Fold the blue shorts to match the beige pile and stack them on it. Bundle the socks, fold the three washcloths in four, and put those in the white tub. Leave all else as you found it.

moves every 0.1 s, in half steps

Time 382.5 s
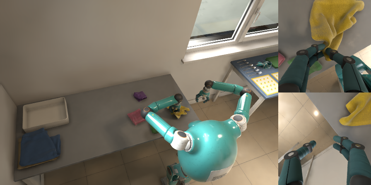C549 R671858541501600500405501531045t500468645i512531647m488530647e740792512 L603858509505599515595500469000t500510645i512493647m488494647e536807462

L509446528497504501500
L509448528497506503500
L511448529497506503500
L513450530497506503500
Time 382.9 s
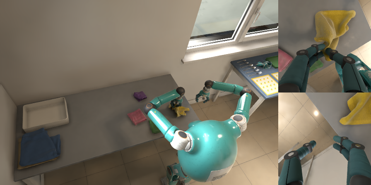C549 R671858541501600500405501531045t500468645i512531647m488530647e740792512 L605846515504599512594500465000t500510645i512494647m488494647e540800467

L515450529497506501500
L515450529496506500500
L515448529495506502500
L516448527497506503500
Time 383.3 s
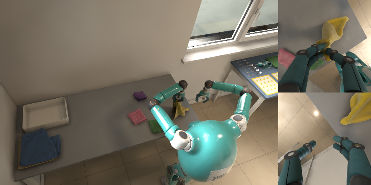C549 R671858541501600500405501531045t500468645i512531647m488530647e740792512 L608837521504600508592500462000t500510645i512494647m488494647e547793472

L515448525497506501500
L510446520497506503500
L508442517497506503500e528448511
L508442517495506502500e529446509
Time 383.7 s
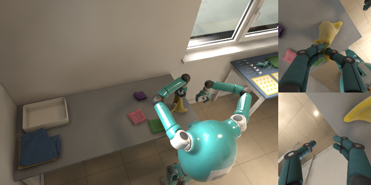C549 R671858541501600500405501531045t500468645i512531647m488530647e740792512 L611823526502600505590500457000t500510645i512494647m488494647e554784475

L507442514495504502500e531444505
L506446511495504502500e528444502
L503450508497504503500e525446498
R500502500 L502464505497504503500e521460498
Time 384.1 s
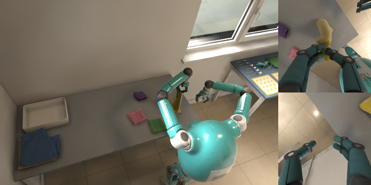C549 R671858541501600500405501531045t500468645i512531647m488530647e740792512 L612812528501600501589500454000t500510645i512494647m488494647e560772475

L503470503e517468497
L501486503497502501500e510484498
L500494500
hold
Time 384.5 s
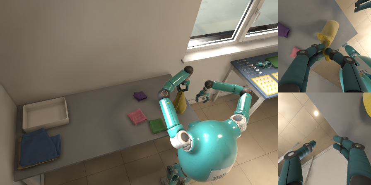C549 R671859541501600500405501531045t500468645i512531647m488530647e740792512 L612810528500600500588500453000t500510645i512494647m488494647e562768475

hold
hold
hold
hold
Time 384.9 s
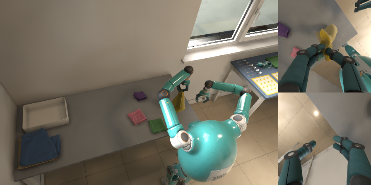C549 R671858541500600500405500531045t500468645i512531647m488530647e740792512 L612809528500600500588500453000t500510645i512494647m488494647e562768475

hold
hold
hold
hold
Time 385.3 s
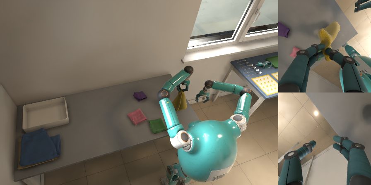C549 R671858541500600500405500531045t500468645i512531647m488530647e740792512 L612809528500600500588500453000t500510645i512494647m488494647e562768475

hold
hold
hold
hold
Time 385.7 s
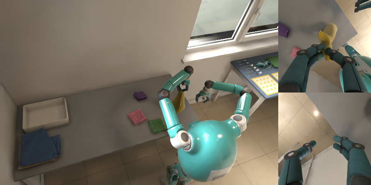C549 R671858541500600500405500531045t500468645i512531647m488530647e740792512 L612809528500600500588500453000t500510645i512494647m488494647e562768475

hold
hold
hold
hold
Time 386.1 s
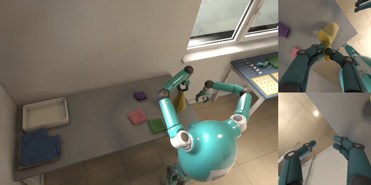C549 R671858541500600500405500531045t500468645i512531647m488530647e740792512 L612809528500600500588500453000t500510645i512494647m488494647e562768475

hold
hold
hold
hold
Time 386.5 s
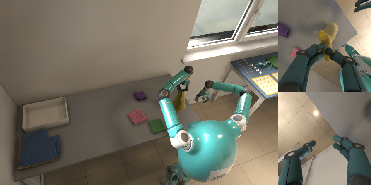C549 R671858541500600500405500531045t500468645i512531647m488530647e740792512 L612809528500600500588500453000t500510645i512494647m488494647e562768475

hold
hold
hold
hold
